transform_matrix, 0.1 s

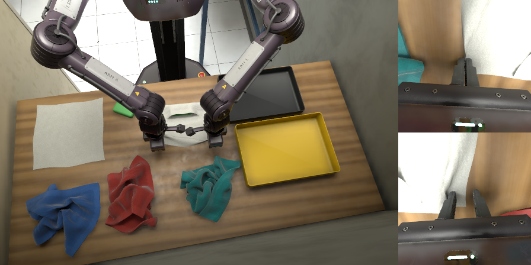R 519 -94 15, 0 0 -100, 100 0 0, 30. L 533 106 13, 0 0 -100, -100 0 0, 2. Base. Camera 838 -23 1012, -32 8 -94, 15 99 3
right matrix: 0.004 1.000 0.000 0.519 1.000 -0.004 -0.002 -0.094 -0.002 0.000 -1.000 0.015; gripper: 0.030
left matrix: 0.003 -1.000 0.001 0.533 -1.000 -0.003 -0.004 0.106 0.004 -0.001 -1.000 0.013; gripper: 0.002
base: 0.000 0.000 0.000

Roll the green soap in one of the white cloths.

right matrix: 0.004 1.000 0.000 0.518 1.000 -0.004 -0.002 -0.094 -0.002 0.000 -1.000 0.014
left matrix: 0.002 -1.000 -0.001 0.532 -1.000 -0.002 -0.004 0.106 0.004 0.001 -1.000 0.010; gripper: 0.005
